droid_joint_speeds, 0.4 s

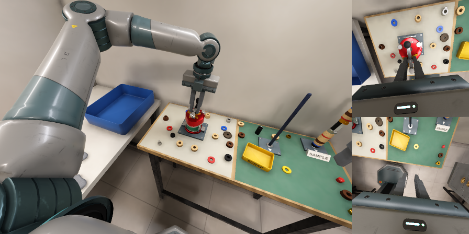R joints 120 52 -91 126 -61 98 71, 435 -246 1048, 0 0 -100, 8 -100 0, 29. L joints 115 32 -111 104 108 -82 71, 585 167 938, 0 6 -100, 9 -99 -6, 19. Torso joints 587. Base. Camera 130 37 1319, 66 33 -68, 44 -90 0

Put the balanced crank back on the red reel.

[0.00, 0.00, 0.00, 0.00, 0.00, 0.00, 0.00, 0.78, -0.05, 0.08, 0.03, 0.03, -0.01, 0.09, -0.03, 1.00, 0.000, 0.000, 0.000, -0.002]
